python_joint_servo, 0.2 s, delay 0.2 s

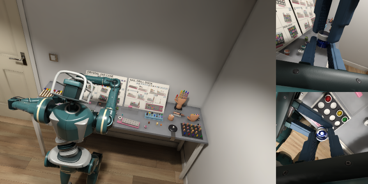R joints 113 4 -96 93 -68 84 -153, 374 69 218, 1 0 -100, 87 -50 0, 24. L joints 42 68 -68 127 -4 19 66, 374 67 187, 26 -97 0, -97 -26 1, 23. Torso joints 335. Base. Camera -843 -384 1369, 78 -2 -63, 10 -98 16
right.servo_j([1.968, 0.066, -1.683, 1.622, -1.182, 1.470, -2.675])
right.gripper.move(0.024)
left.servo_j([0.739, 1.180, -1.182, 2.212, -0.067, 0.335, 1.159])
left.gripper.move(0.023)
torso.move(0.335)
base.move(0.000, 0.000, 0.000)

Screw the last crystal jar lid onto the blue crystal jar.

right.servo_j([2.006, 0.058, -1.726, 1.618, -1.141, 1.435, -2.351])
right.gripper.move(0.000)
left.servo_j([0.737, 1.179, -1.181, 2.212, -0.067, 0.335, 1.157])
left.gripper.move(0.000)
torso.move(0.336)
